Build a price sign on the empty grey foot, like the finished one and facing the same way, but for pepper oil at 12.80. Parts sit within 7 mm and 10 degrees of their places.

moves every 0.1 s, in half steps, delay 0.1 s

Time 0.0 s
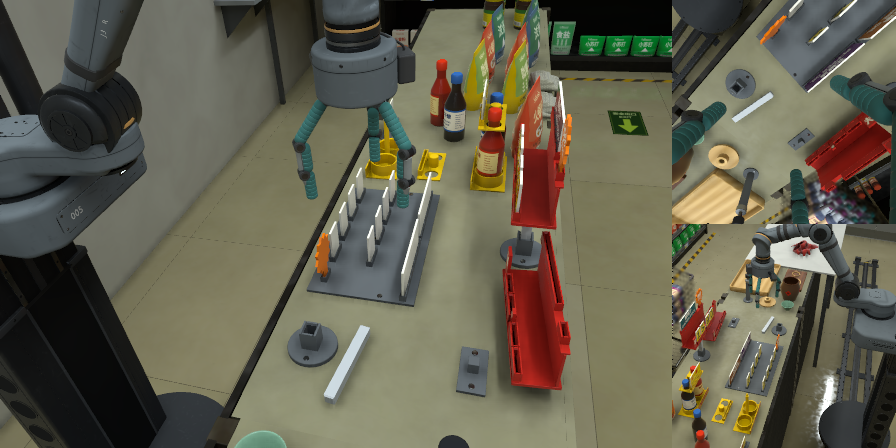C537 R502601404501600500529500596128e446511415

hold
B500497500
B500488500
B500477500
B500465500
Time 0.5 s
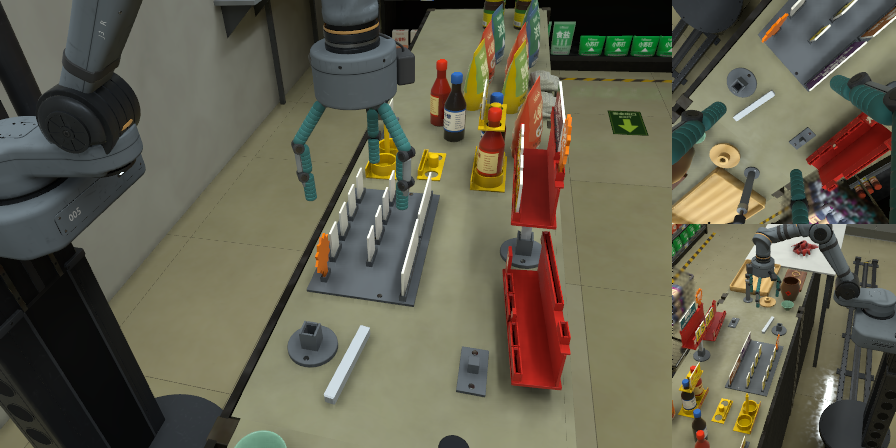C537 R500601399500600499529501596128e444511410

B500455500
B501447500
B501441499
B500436499
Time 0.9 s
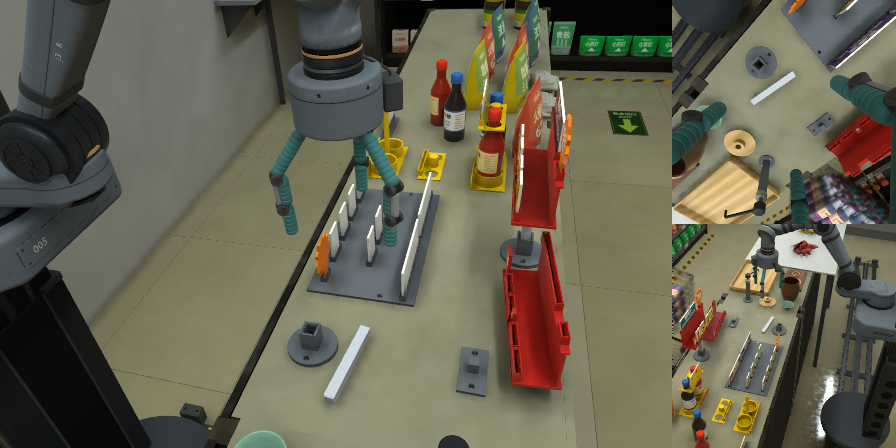C537 R494601379501600499529500596128e438511389

B500434500
B501434500
B501437500
B500441500
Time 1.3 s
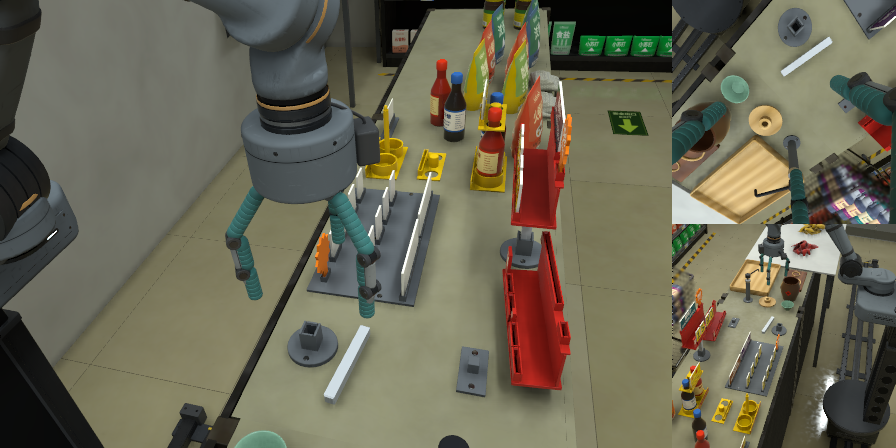C537 R485601348501600500529500596128e430511362

B500447500
B500455499
B500465499
B501475500
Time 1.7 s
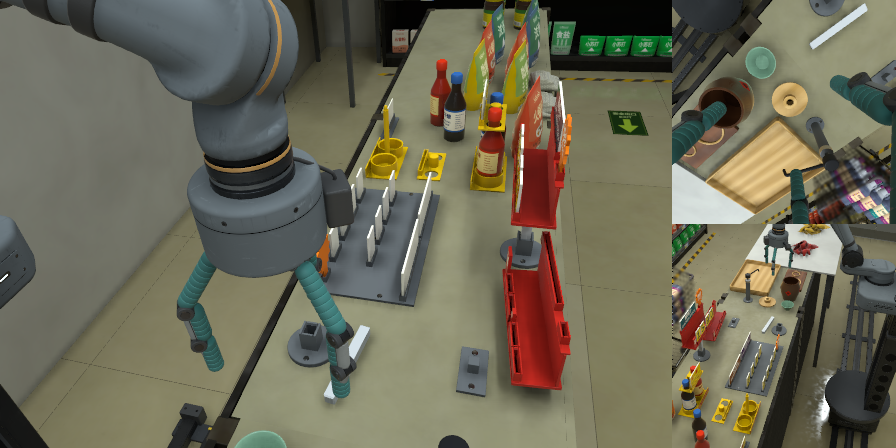C537 R480601332501600500529500596128e424511343

B500487500
hold
hold
hold
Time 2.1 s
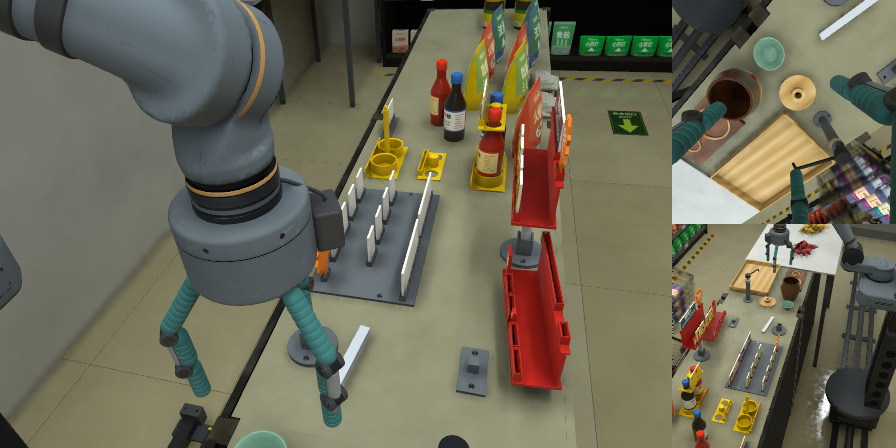C537 R479600329501600500529500596128e423511340

hold
hold
hold
hold
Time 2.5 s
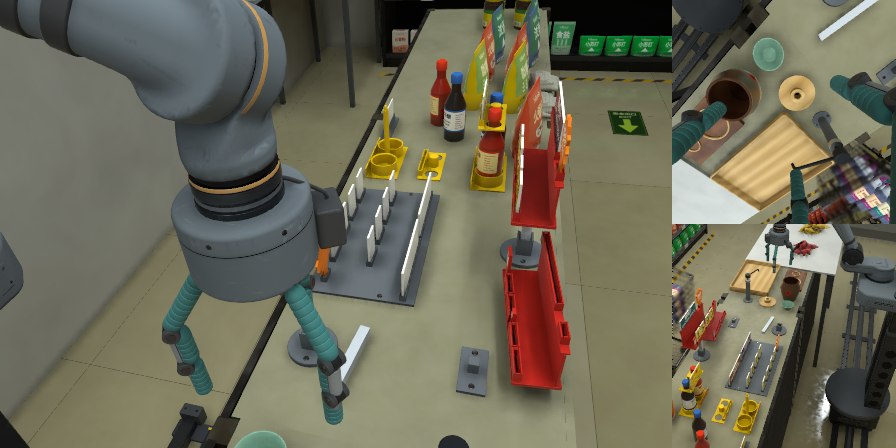C537 R479601329501600500529500596128e423511340

hold
hold
hold
R506514520500484500460
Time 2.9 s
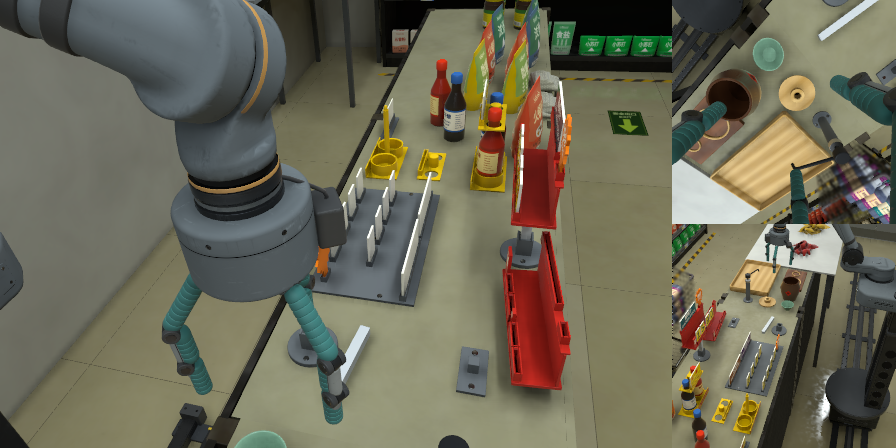C537 R479601329501600500529500596128e423511340

R512528539500468500460
R516534550500462500460
R515534547500464500460
R514534546500464500460
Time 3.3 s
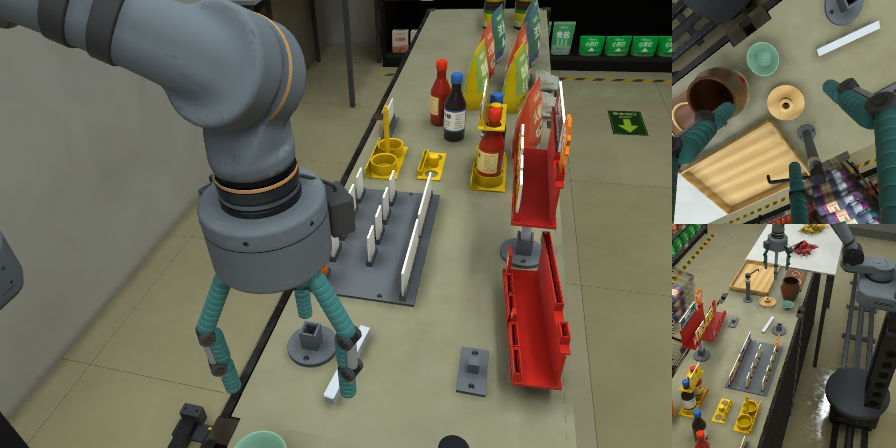C537 R482608339500600500501500600100e427513344

R514532544500462500460
R514532546500462500460
R515534547501464498460
R514534546501462498467
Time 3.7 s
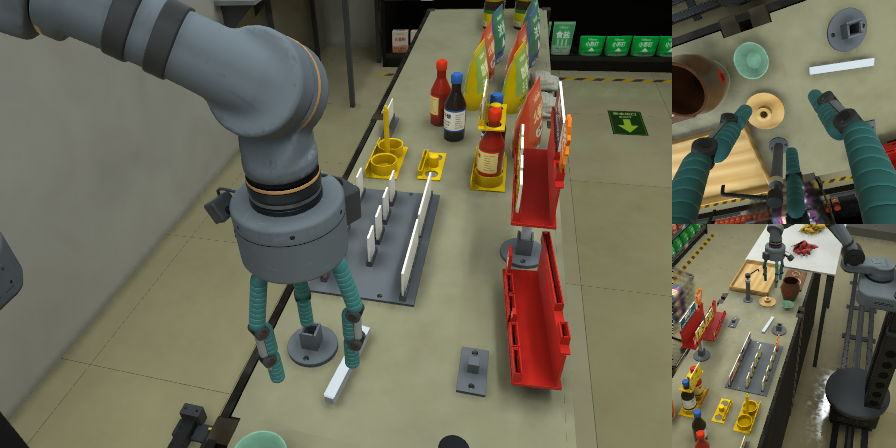C537 R485615348500600500476500597068e432516349

R514532544500462500500
R516532545500464500500
R515534547502464501500
R515534547503462499500
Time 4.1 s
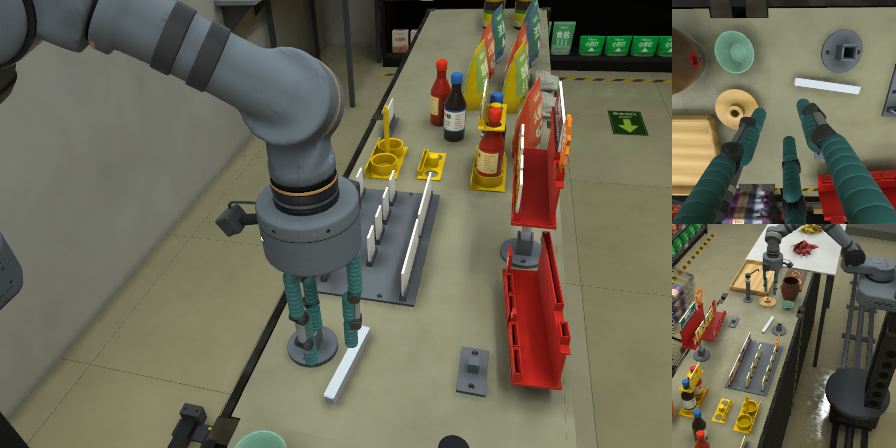C537 R488622358500600500451500587044e437521354

R514534546501462498500
R514532544501464498500
R513534544500464500500
R511544538500462500500
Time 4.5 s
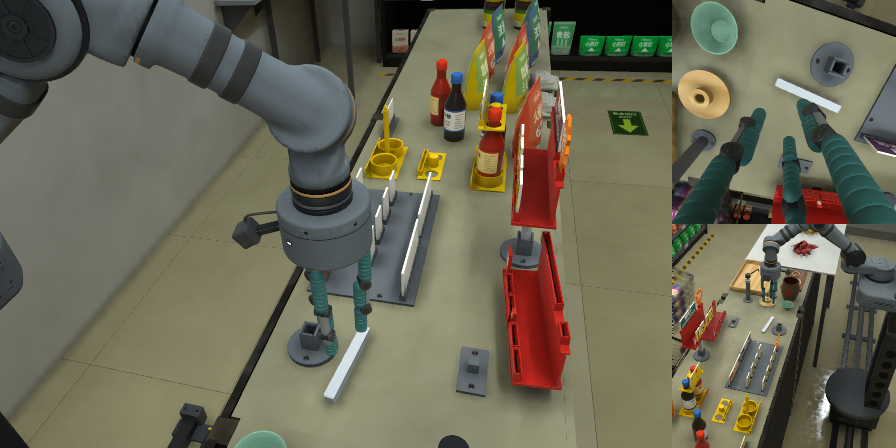C537 R491630369500600500426500567044e441526360

R510554531501462498500
R507568519501464498500
R504578506500466500500
R502580501502476501500
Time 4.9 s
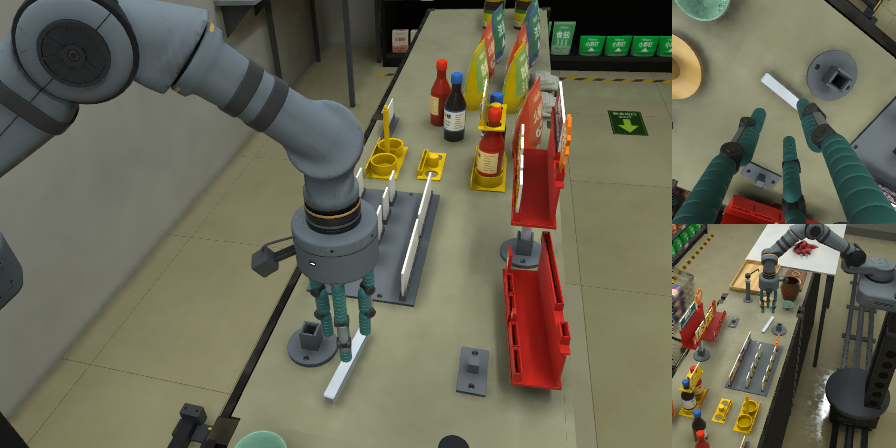C537 R493646373499600500411500545044e447534363

R500572500501486498500
R500544500
hold
R500498500
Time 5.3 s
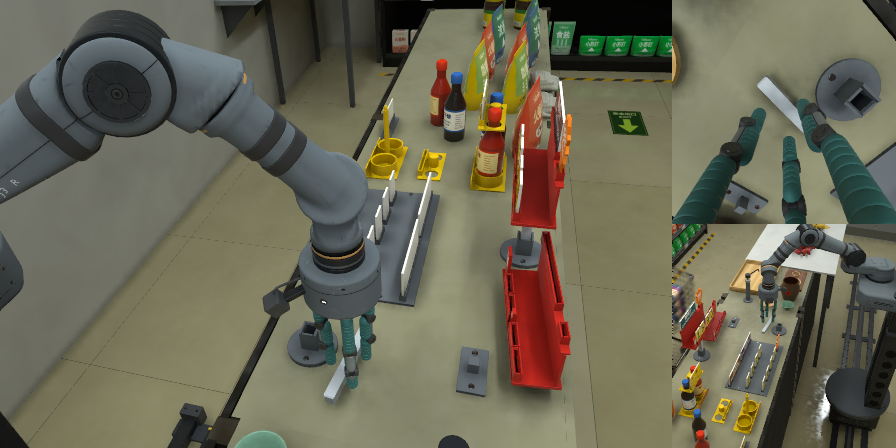C537 R493653373500600500409500542044e450540364

hold
R501502498
R501512503
R499522506
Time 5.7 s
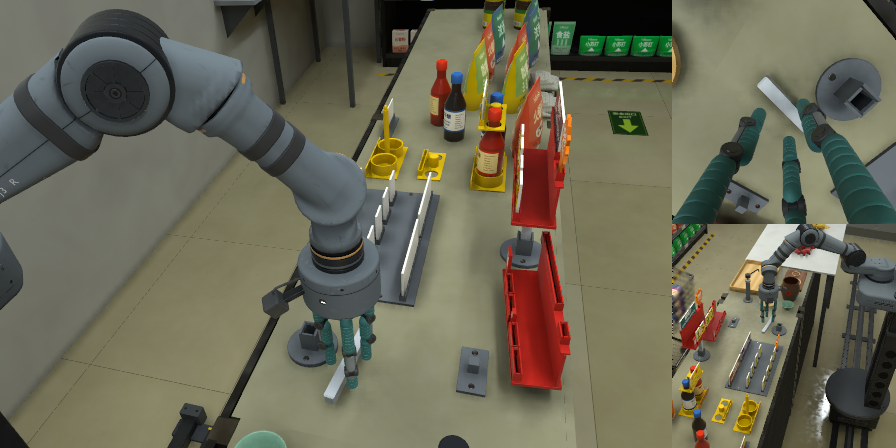C537 R493654373500600500409500542044e450541364

R497528505
R499526502
R500516500
hold
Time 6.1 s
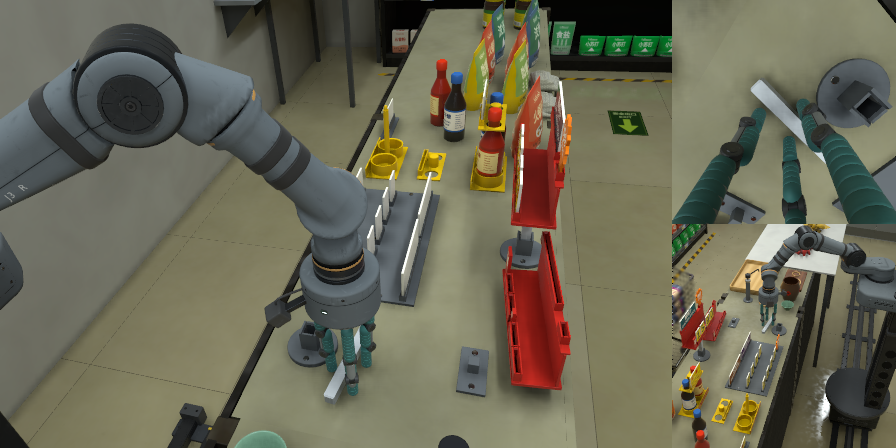C537 R492659373500600500409500542044e452544365

hold
R500500500500500500460
R500500500500500500460
R500500500500500500460
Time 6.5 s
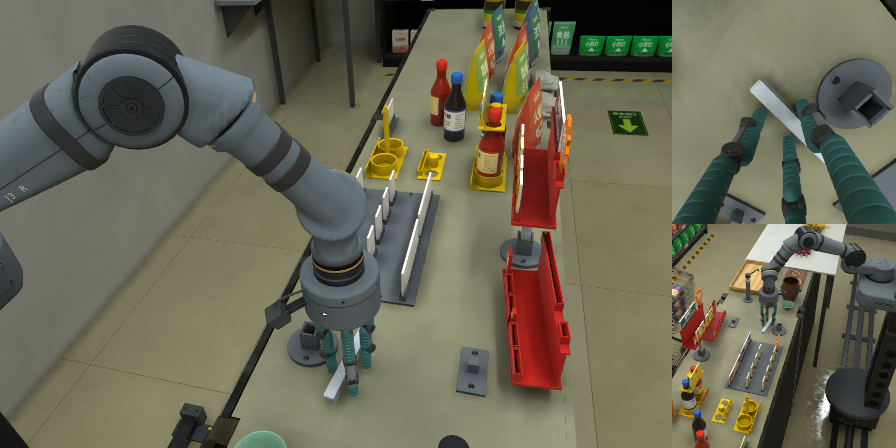C537 R492660373500600500409500542033e452544365

R500500500500500500463
hold
hold
hold
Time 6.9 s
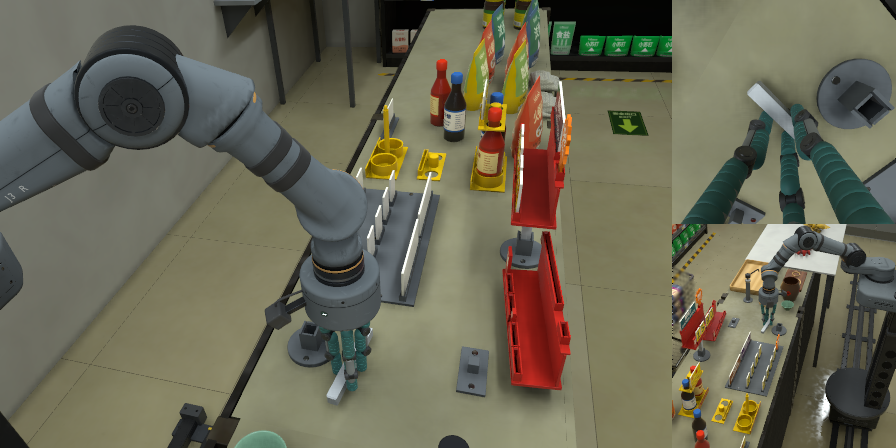C537 R492660373500600500409500542025e452544365

hold
hold
hold
R500474500498498499500
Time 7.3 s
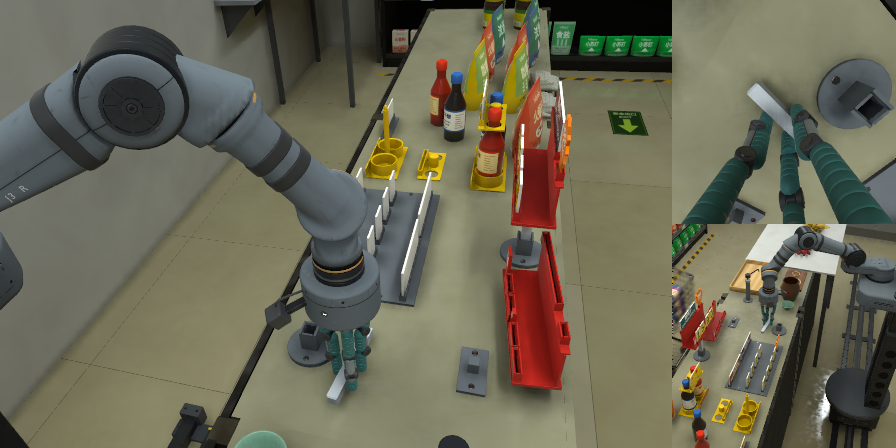C537 R492660373500600500409500542025e452544365

R500450500495496497500
R497444501488488492500
R496454503479478488500
R496460503474474485500
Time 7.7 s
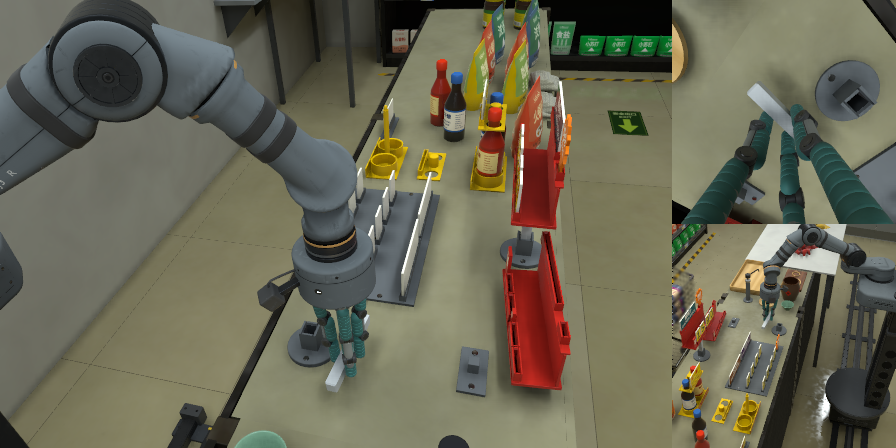C537 R492649373507599492406509533025e446535368

R496464503472476485500
R496466505474476485500
R494466504471476486500
R493468506471478486500
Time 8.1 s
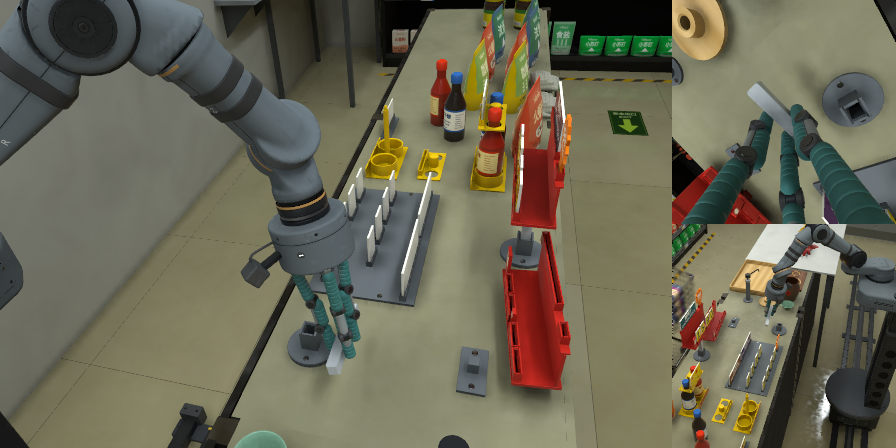C537 R491642374521595475404524512025e439528377

R493470506470478488500
R492470507470478488500
R489472508468478487500
R488474512470478488500
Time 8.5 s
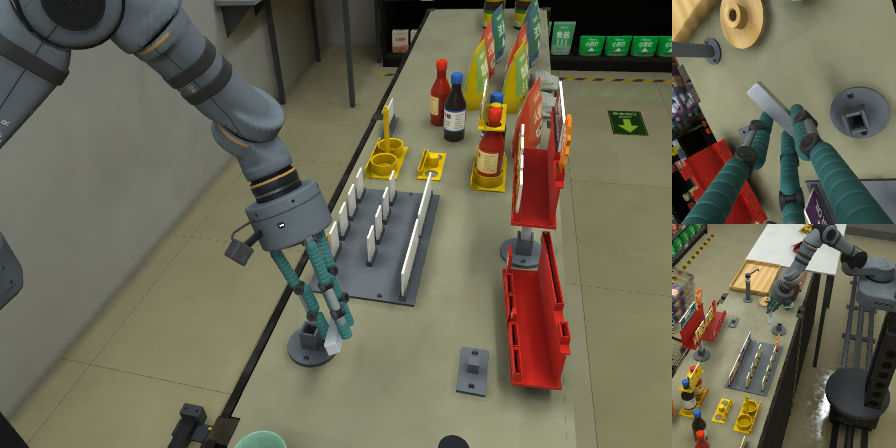C537 R489635376535585460406534490025e433526386

R488476512470478488500
R486478511470478488500
R485480513471478486500
R486482516471478486500
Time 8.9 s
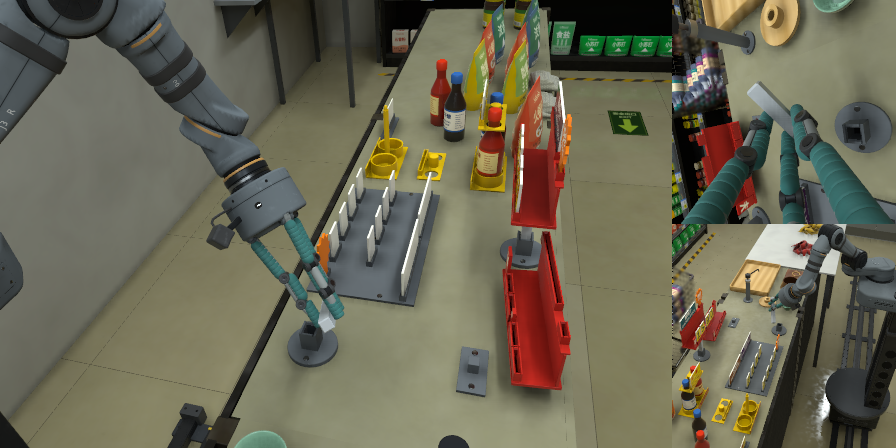C537 R486630379552569450415538465025e428527395

R486484516471478486500
R486488516470476488500
R486490516472476489500
R486492516473476487500
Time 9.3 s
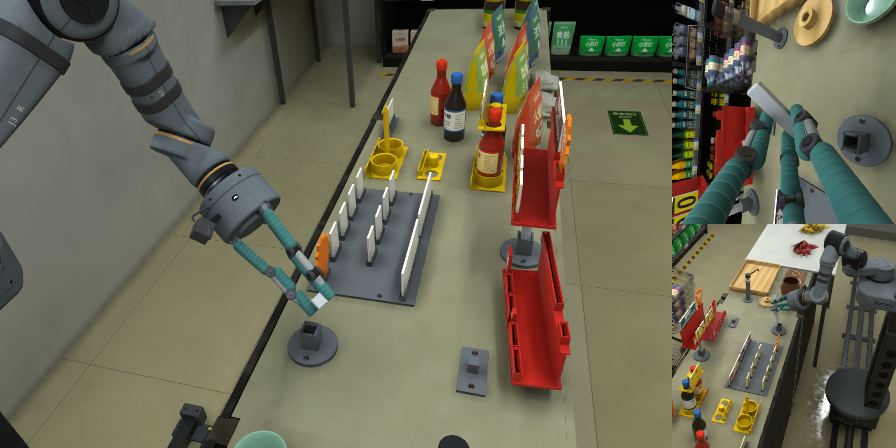C537 R483628382567553448426536442025e423532405

R486494516473476487500
R487496514473476487500
R487498514473476487500
R488500512473476487500
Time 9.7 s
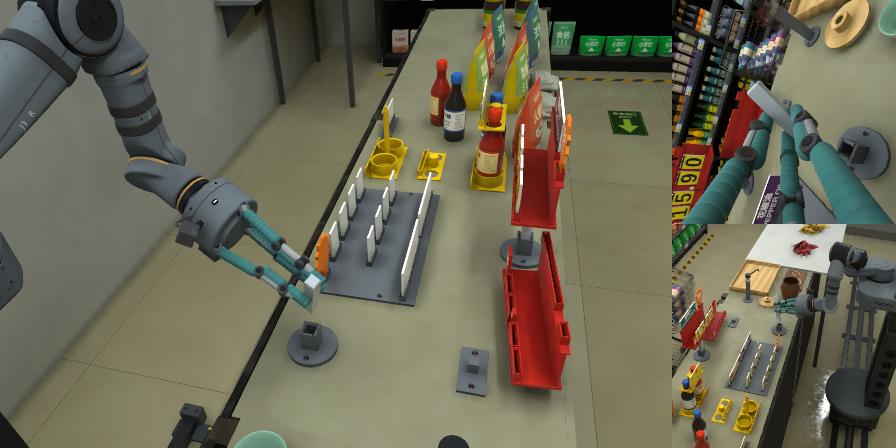C537 R480627385579537451440530426025e419541415

R488500512473478487500
R490502511471478486500
R490504511471478486500
R490504511471480486500
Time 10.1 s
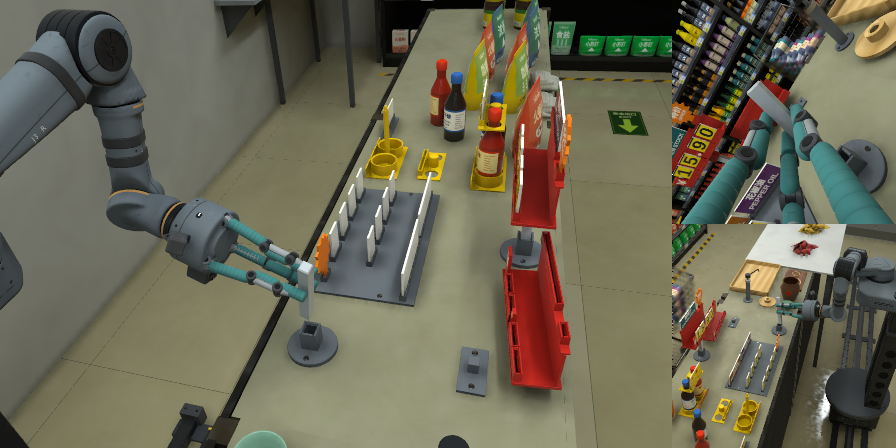C537 R478628388590517461458516411025e414555423

R493504510471482486500
R493506510471482486500
R494506508473482487500
R496502505482488491500
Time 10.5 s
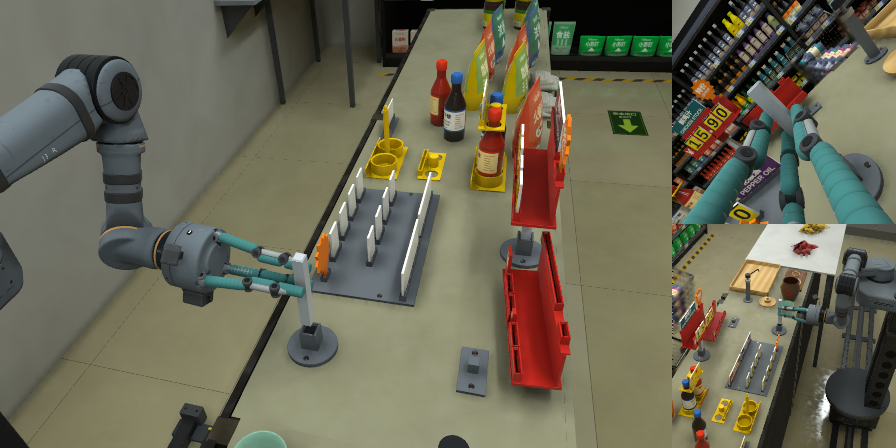C537 R476629390596501471471501404025e412571427

hold
hold
hold
R502510501
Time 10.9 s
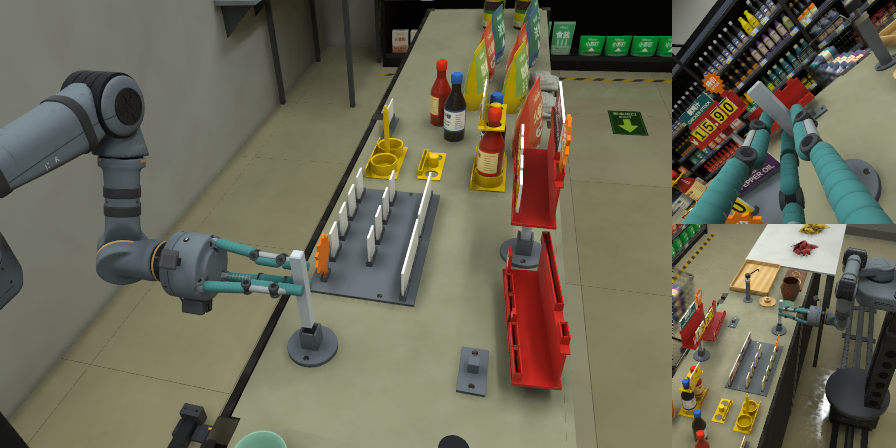C537 R476629390596500472472500404025e411573427

R503522504499502502500
R503534504
R501540503
R500542500
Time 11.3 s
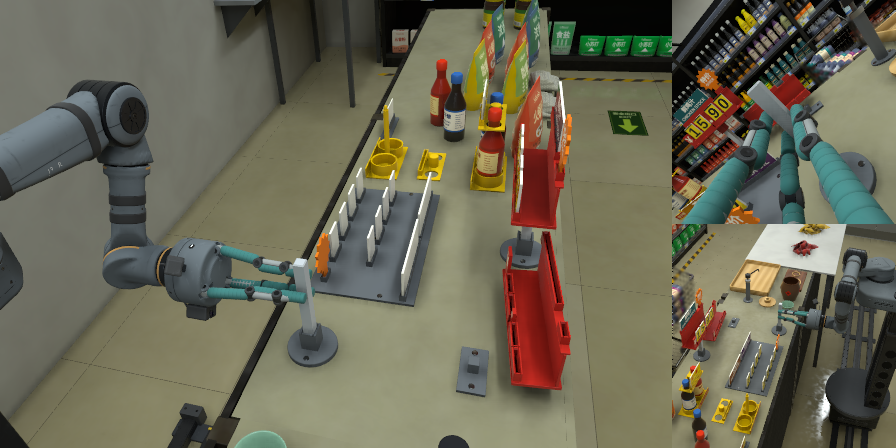C537 R477635391596500471471499404025e412579427

R501538498
R501524498
hold
hold
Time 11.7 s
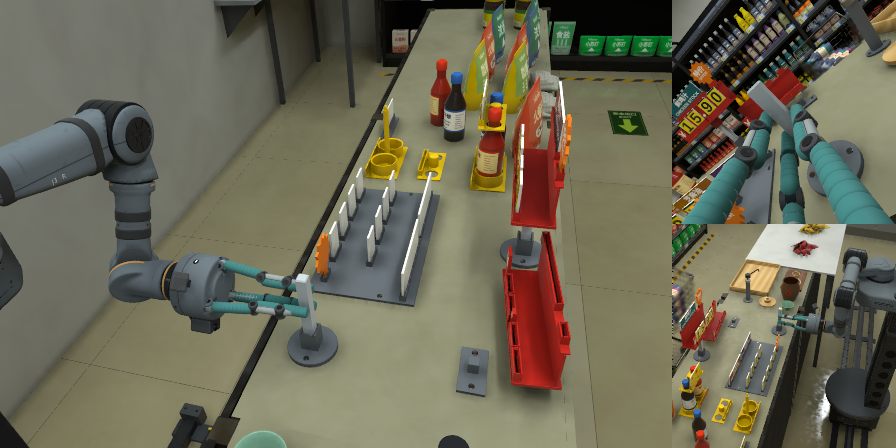C537 R477640390596500471471500404025e412584427

R502504501501500503529
hold
hold
hold
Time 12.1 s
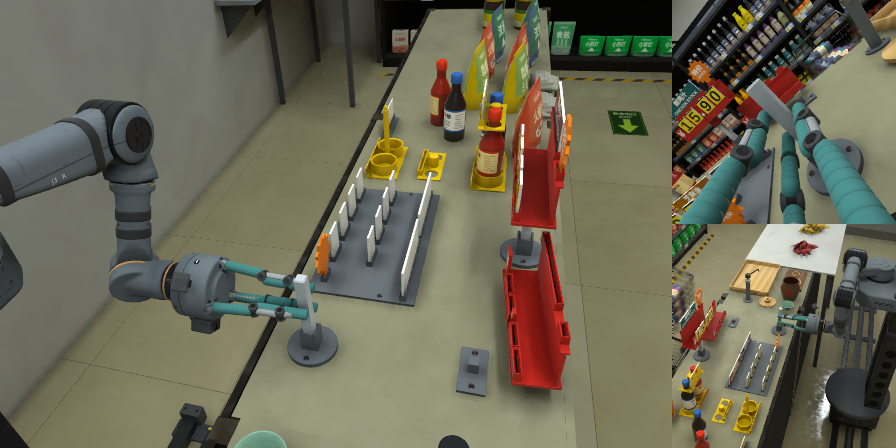C537 R477641391596501471471500404042e412584427

hold
hold
R500496500
R501478503504504511500
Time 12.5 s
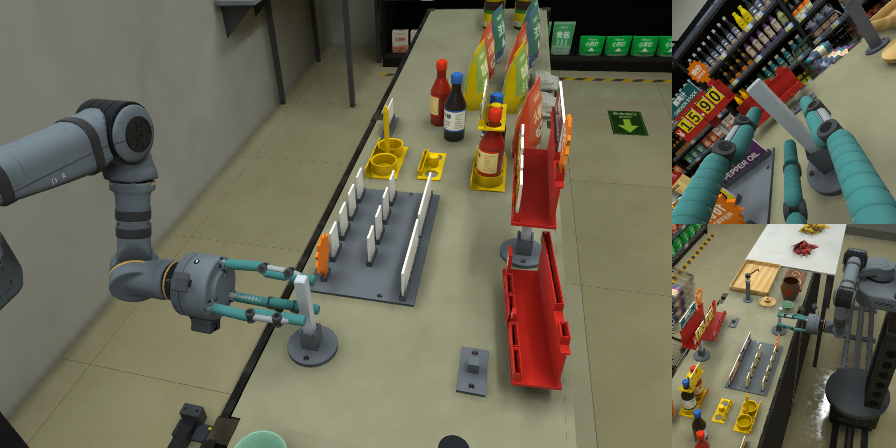C537 R477640391596501471471500404054e412583427

R502458505509508524500
R503442504512512530500
R502432501511514532500
R503428499513514533500
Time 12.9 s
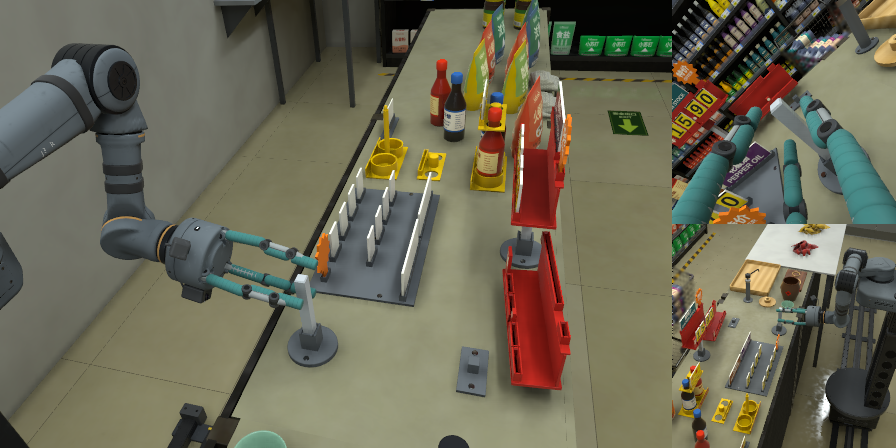C537 R477629391591523465464500407054e413554424

R503426499514512531500
R502428501513512528500
R501438503510512525500
R501462503507508514500
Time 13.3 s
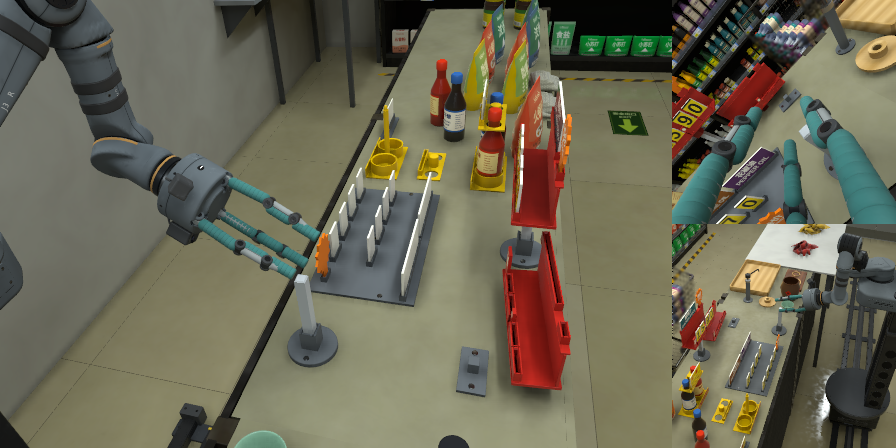C537 R477613391579547460455499411054e411523408

R502486501503502504500
R502498501
R502500501
hold
